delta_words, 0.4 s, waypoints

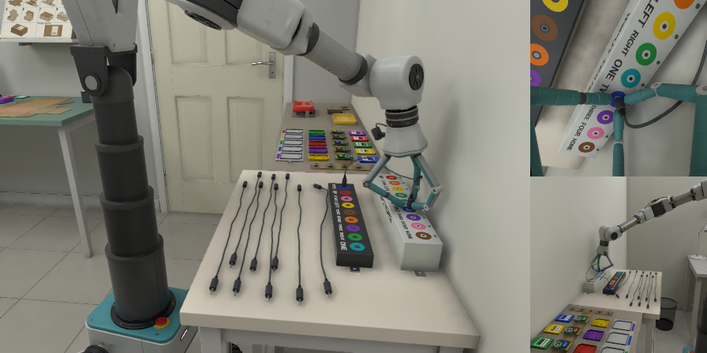R 311 375 712, 21 98 -2, 97 -21 -10, 18, tips 0 -16 167, 13 8 167, -13 7 167. Base. Camera 426, 0 38 93, 100 0 0

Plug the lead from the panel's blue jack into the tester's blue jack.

R up 20 tipaway 0 open 1t500499500i500500500m500500500 B500500500
